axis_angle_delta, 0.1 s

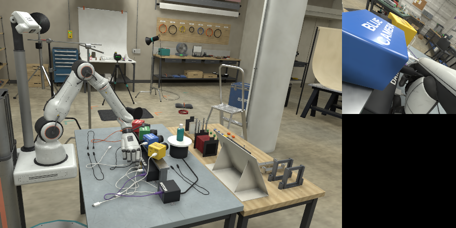R 530 -21 31, 8 -7 -99, -5 -100 6, 15, tips 25 40 155, 24 93 156, 9 61 104, -14 58 91, -30 55 85. Base. Camera 141 -1392 836, 38 87 -31, 92 -38 8

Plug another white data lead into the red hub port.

position: 0.0 0.0 0.2; rotation: 1.00 -0.03 0.04 0.1; gripper: 1.5; thumb: 0.0 0.1 -0.1; index: 0.0 -0.2 0.0; middle: 0.0 0.1 0.1; ring: 0.0 0.0 0.2; little: 0.1 0.0 0.0
